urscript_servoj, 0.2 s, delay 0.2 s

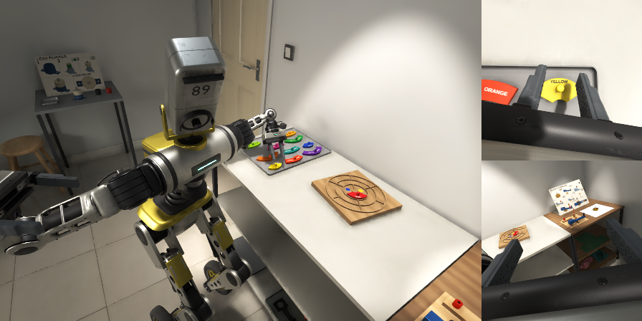R joints 128 130 -60 113 -25 85 -27, 162 -399 451, 73 68 -7, 68 -73 3, 110. L joints -53 15 92 108 -81 107 -78, 46 513 74, 56 -29 -78, -46 -89 -1, 40. Torso joints 319. Base. Camera 639 -448 786, -55 63 -55, 74 67 3
servoj([2.2307, 2.2737, -1.0462, 1.9793, -0.4361, 1.4833, -0.4708]) # right
rq_move(0) # right
servoj([-0.9282, 0.2680, 1.6092, 1.8772, -1.4095, 1.8590, -1.3562]) # left
rq_move(162) # left
set_torso([0.319])
set_base([0.000, 0.000, 0.0000])

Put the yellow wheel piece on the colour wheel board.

servoj([-0.9260, 0.2445, 1.5884, 1.8518, -1.4325, 1.8567, -1.4101]) # left
set_base([0.000, 0.000, -0.0001])
